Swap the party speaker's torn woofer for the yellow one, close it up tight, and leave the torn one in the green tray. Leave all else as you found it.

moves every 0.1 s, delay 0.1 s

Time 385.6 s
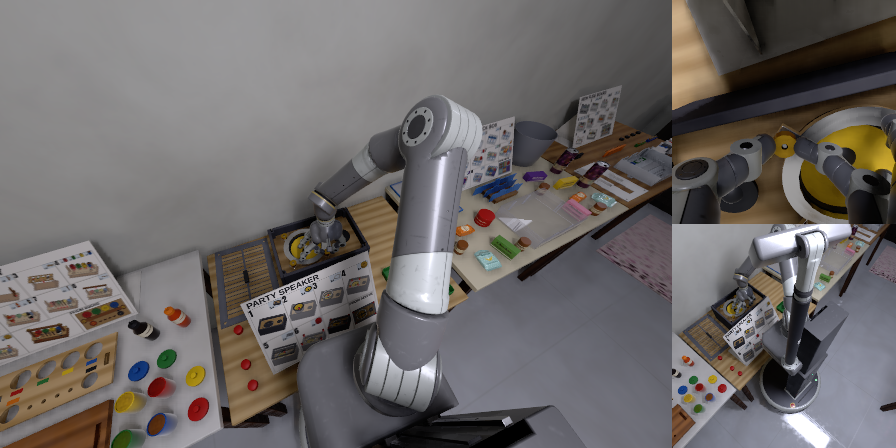C550 R493696384500600500400500495017t500480675i530600674m500520677r470606671e542551343

R498499500500515500500i500496502r500495503
R498499500501515500500r500495503
R498498500501515500500
R498499500500510500500
hold
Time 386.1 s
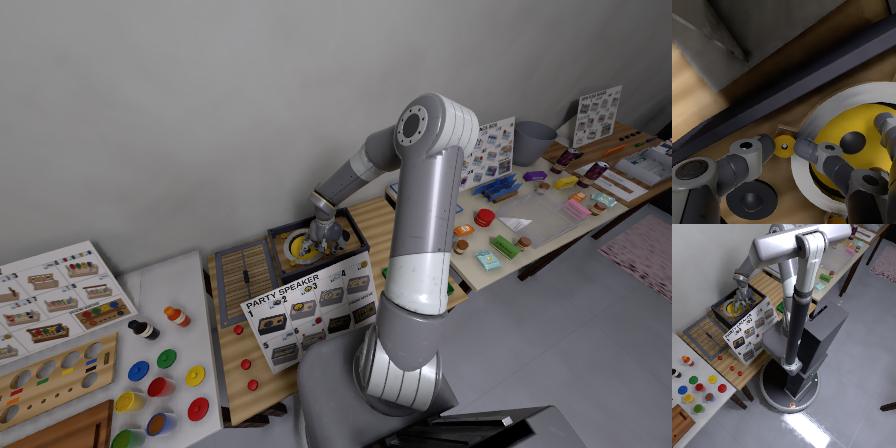C550 R493695384500600500402500521017t500480675i530594676m500520677r470600675e540550342

hold
R498499501500508501500
R498499501500515501500
R498499501500517500500
R498499500501517500500
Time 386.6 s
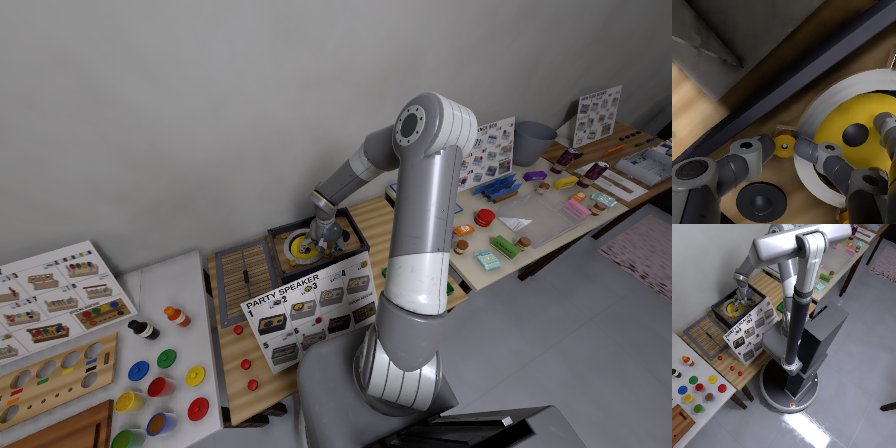C550 R493695384500600500406500534017t500480675i530594677m500520677r470599675e539550342

R498499500501514500500
R498499501500511500500
hold
R498500501
hold
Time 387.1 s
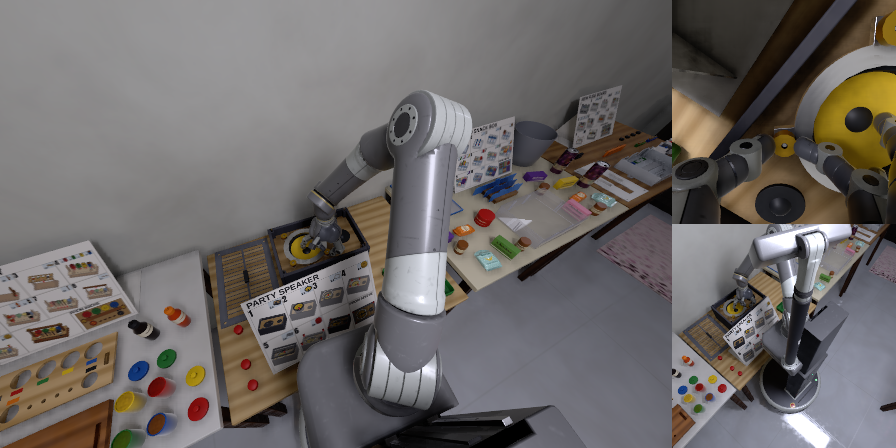C550 R493695384501600500415501552017t500479675i530594677m500520677r470599675e537549341

hold
R498499501t500516494m500475490
Rt500501500m500499500
R498498501t500499500m500501500
R498494501t500498500m500503500e505498498
R495484502500498501500t500498499m500503499
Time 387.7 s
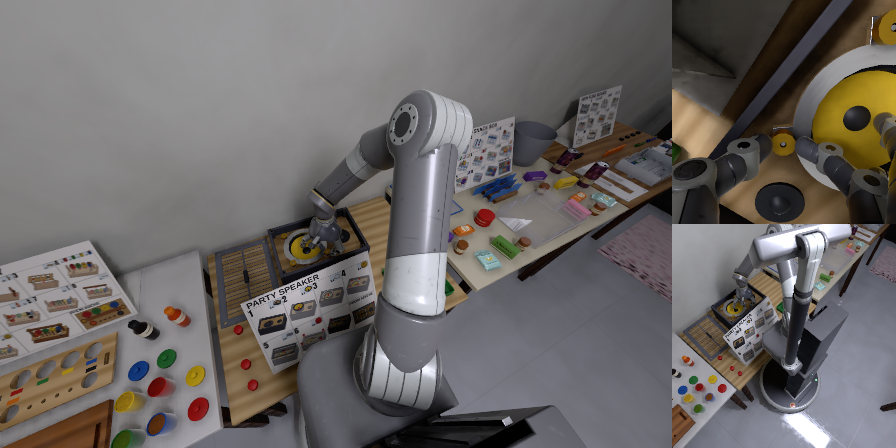C550 R493694384501600500415501552022t500476676i530594677m500521678r470599675e537548341

R491475504500492501500t500498499m500503500
R481482508500483500500t500497500i500511494m500502500r500510494
R472494512500475500500i500517491m500502501r500514491
R467501514500470500500t500498501i500520488r500515490
R467501514500469500500t500498500i500516489r500514490
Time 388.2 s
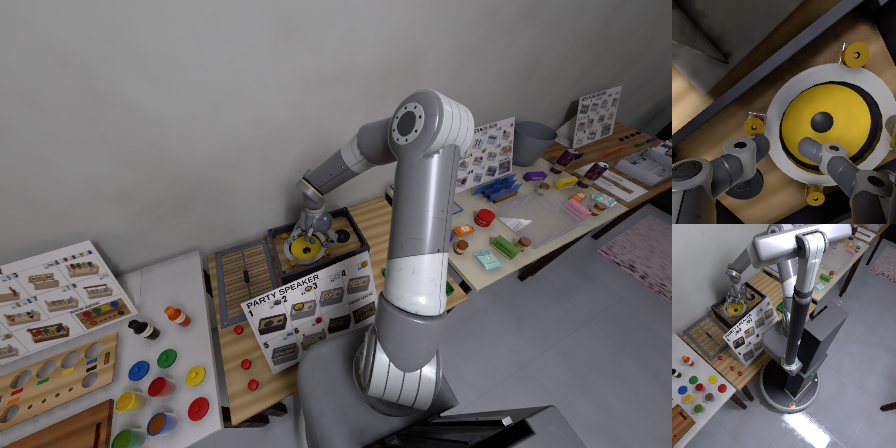C550 R483687388500600500403500524028t500474675i530607670m500525678r470609669e538548341

R467501513500470500500t500498500i500513490m500501500r500512490
R467501514500471500500i500509493r500509493
R467501514501471500500i500506495
R467501513501470500500
R467501513501470500500
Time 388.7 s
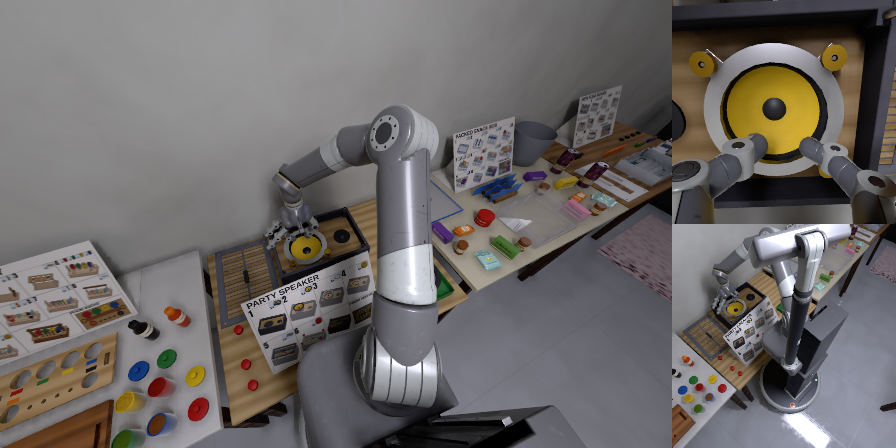C550 R464687396500600500406500467031t500472676i530623658m500526678r470624657e530558350

R468501514500470500500e486521514
R469501514500472500500
R473501512500475501500r500500499
R483500506501485501500
Rr500502498
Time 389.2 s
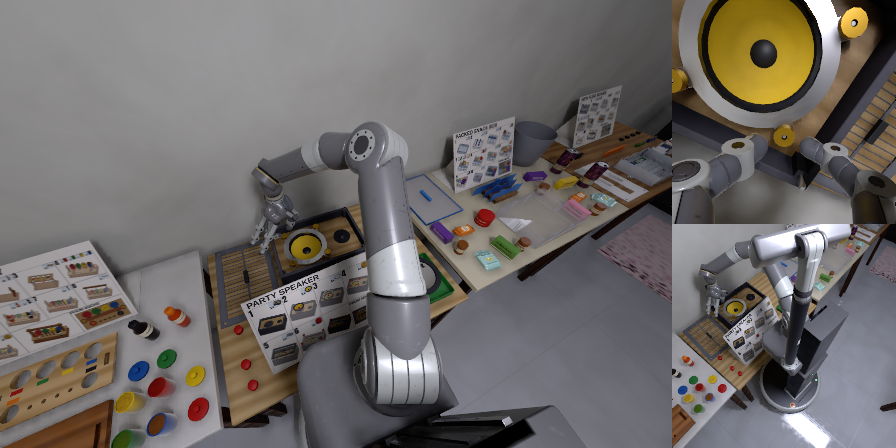C550 R448688403500600499434499424031t500472676i530624657m500526678r470623659e522569358

Rr500503497
R501499500500500500500r500503497
Rr500505496
hold
R500502500r500505496
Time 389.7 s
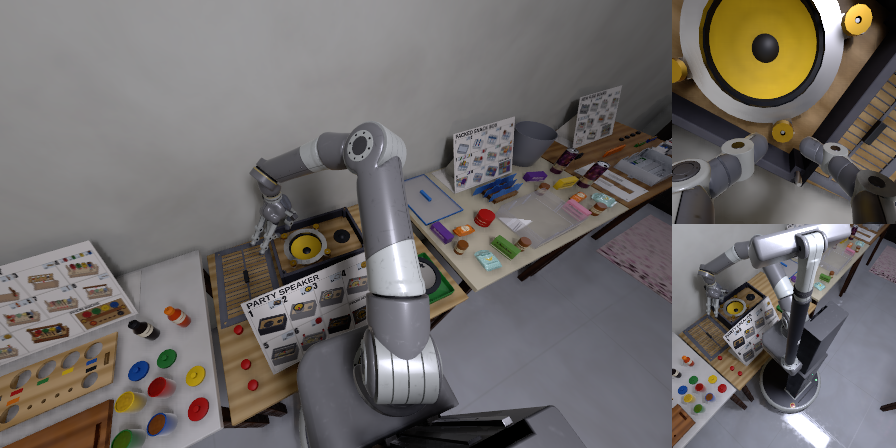C550 R448688403500600500436500424031t500472676i530624657m500526678r470621660e521569358

R500509501
R500516501r500501499
R500517500
R500514500
R500507500
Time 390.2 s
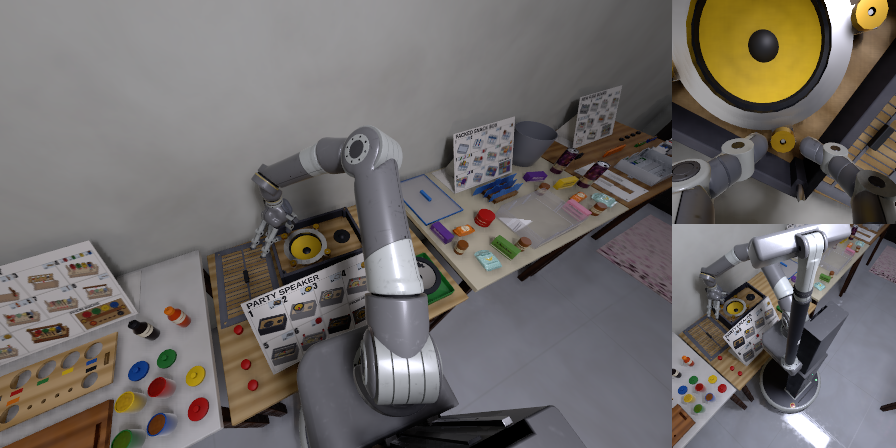C550 R448694403500600500436500424031t500472676i530624657m500526678r470625657e520572359

R500502500
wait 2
Rt500504500m500496500
hold
Rt500504500m500496500
Rt500504500m500495500
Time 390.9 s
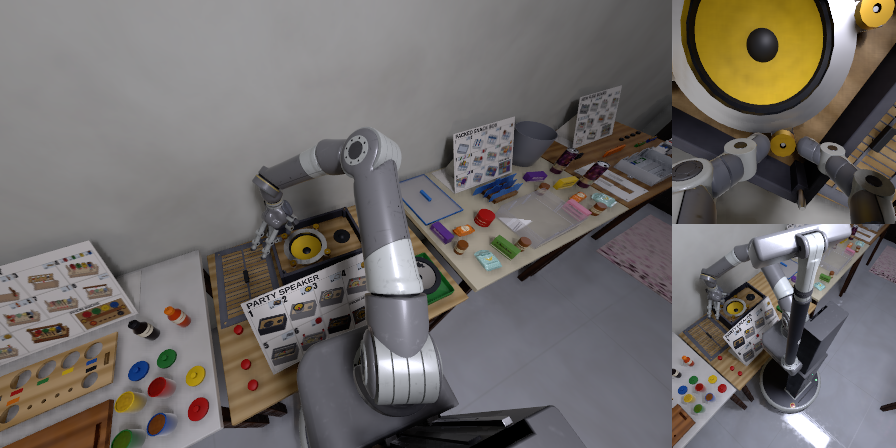C550 R448695403500600500435500424025t500475676i530624657m500522678r470625657e519573360

Rt500499500
Rt500499500m500499500
Rt500511496i500497503m500483493r500498502
Rt500524490i500493506m500467483r500494505
Rt500533484i500493506m500456473r500493506
Rt500531485i500492506r500492506
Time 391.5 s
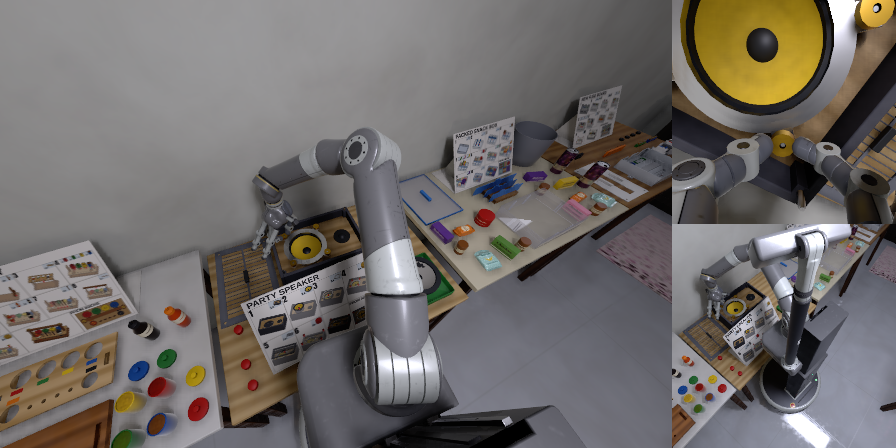C550 R448695403500600500435500424018t500477675i530620661m500518677r470621660e519573360

Ri500492506m500456474r500492506
Ri500492506r500492506
Ri500492505r500492505
Ri500492505r500492505
R500500499500503500500i500492505r500492505
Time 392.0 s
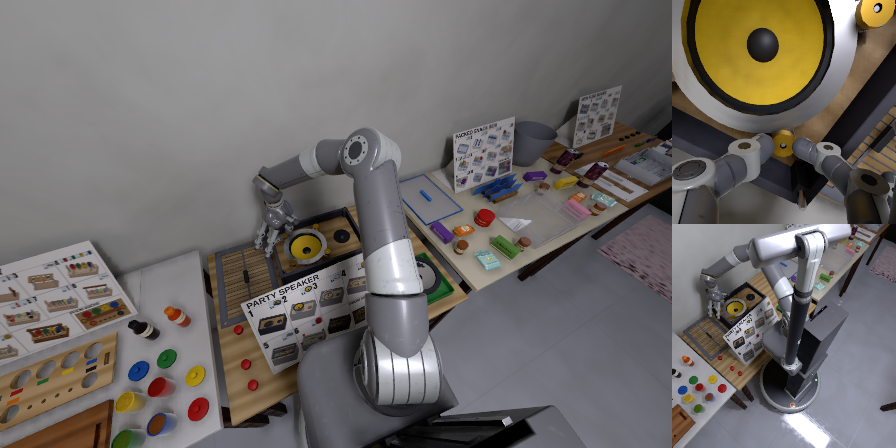C550 R448695403500600500435500424017t500478675i530608670m500518677r470609669e519573360

R500500499500510500500i500492505r500492505
R499500499500514500500
R499500499500515500500
R499500499500515500500
R499500499500515500500e501500500
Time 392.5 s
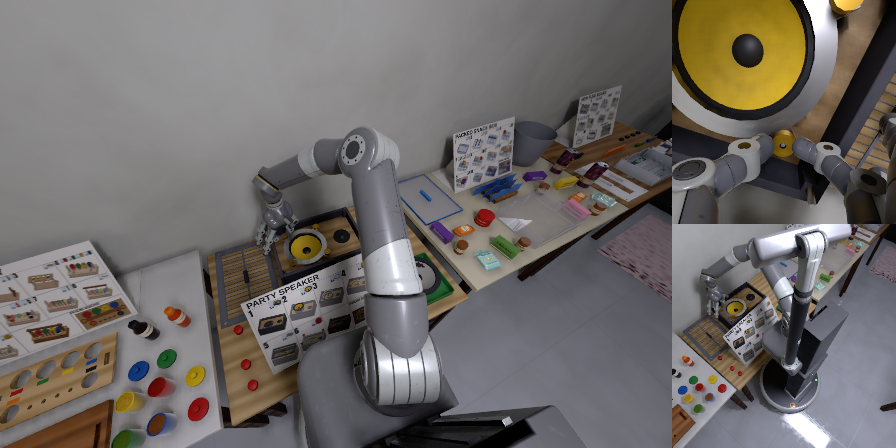C550 R448695403501600500421501439017t500478675i530599675m500518677r470600675e518573359

R499500499500515501500
R499500499500515501500
R499501499499516500500
R502506501499516499500t500521490i500501499m500465478
R502506500499512500500
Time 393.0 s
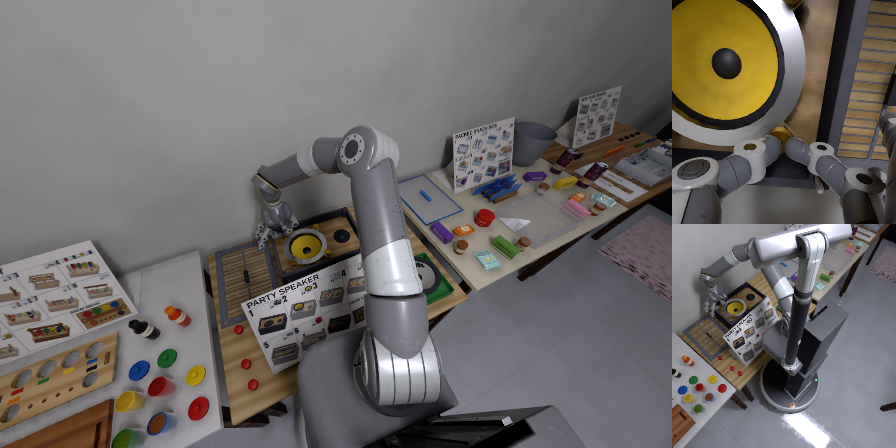C550 R447694404500600500407500463003t500485672i530599675m500511675r470600675e517571359

R502506500500506500500
Rt500522489i500498501m500464477
hold
R502506500499501500500
R502506500499505500500
R502506500499512500500
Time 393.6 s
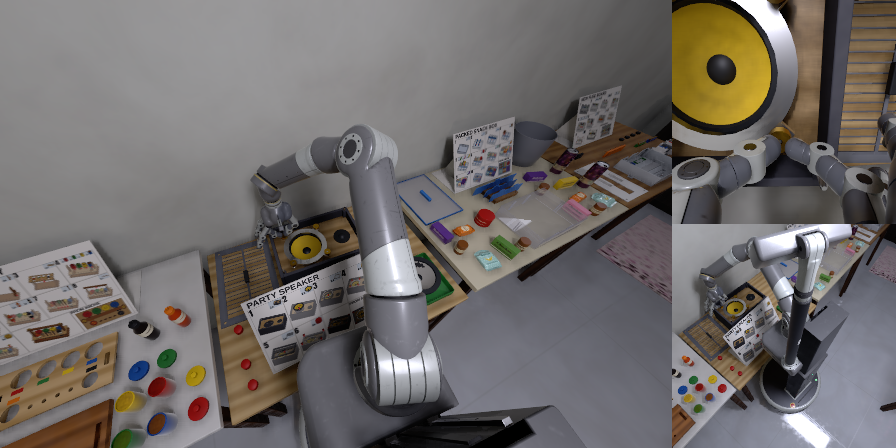C550 R447694404500600501405500470003t500485672i530598675m500511675r470600675e516571358

R503506500500516500500
R503506500500517500500
R502506500499516500500
R502506500499513500500
R502506499499508500500
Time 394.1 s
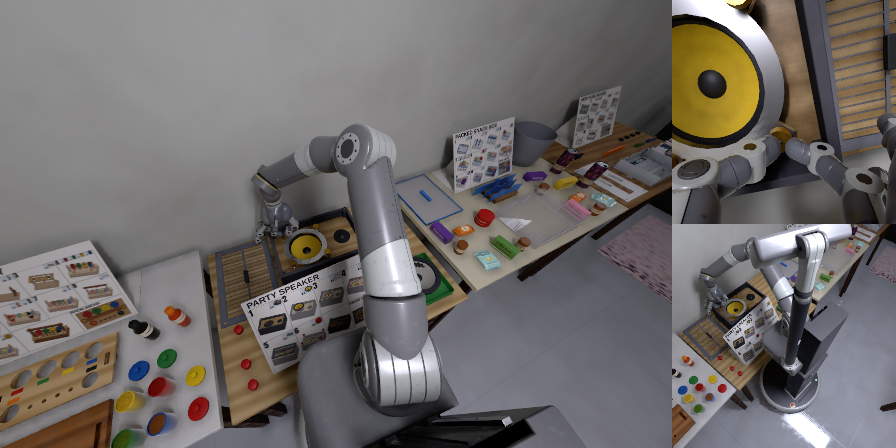C550 R447694404500600501400500495003t500485672i530598676m500511675r470600675e515570358

R503506499500504500500
hold
hold
R500500500500500500500
hold
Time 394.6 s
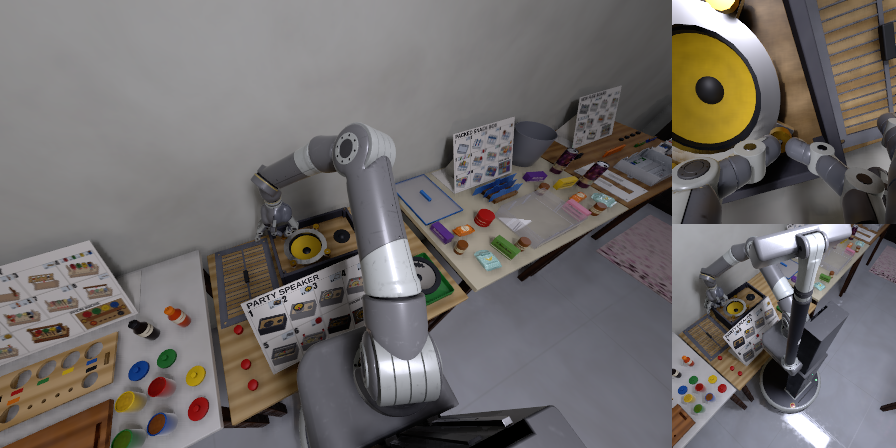C550 R447694404500600501400500501004t500485672i530598676m500511675r470600675e515569357

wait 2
Ri500499500
Rt500517492i500504497m500471483r500504497
Rt500503499i500515491m500492496r500513492
Rt500490503i500520488m500511502r500520486
Rt500487503i500520487m500515503r500516489
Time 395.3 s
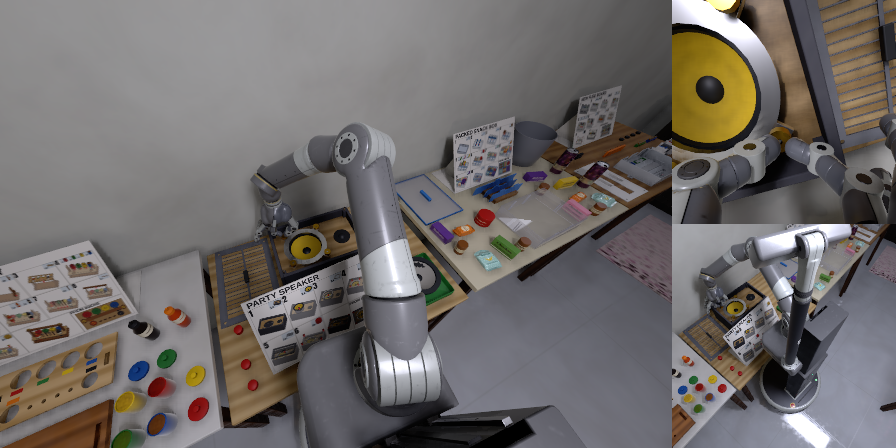C550 R447693404500600501400500500004t500484673i530602673m500511675r470604672e515569357

Rt500485504i500515489m500517504r500514489
Rt500486503m500509502
Rm500502500r500504496
Rt500499500
Rt500503500
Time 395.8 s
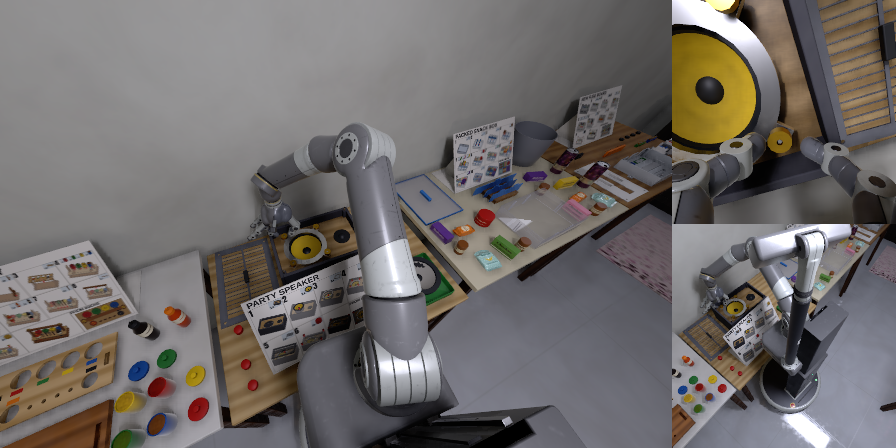C550 R447694404500600501400500501035t500469676i530623659m500527678r470624657e515569357

hold
R501503500499495500500
R503505499499489500500
R503505500500485500500
R501502499500484500500
